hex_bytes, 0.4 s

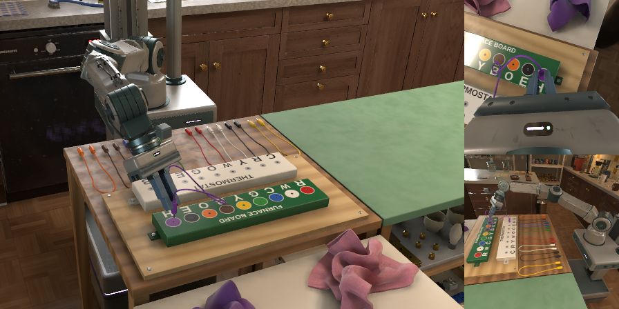R -93 688 1015, 44 82 -36, -64 1 -76, 11. Base. Camera 770, 2 49 87, 100 -5 0

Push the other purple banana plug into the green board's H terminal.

7DB80D82D800800800FFF800800800
